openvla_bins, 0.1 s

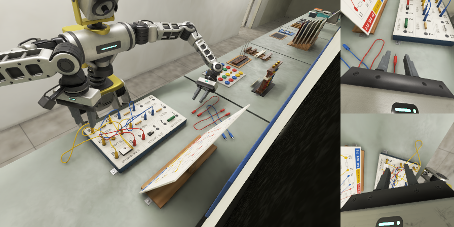R -265 25 565, -11 74 67, -97 -22 8, 38. L 151 -79 992, -54 83 -14, -74 -38 56, 37. Base. Camera 1470, 11 -74 -67

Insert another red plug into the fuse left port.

128 128 128 128 128 128 87 130 132 133 135 121 134 85 128 128 128
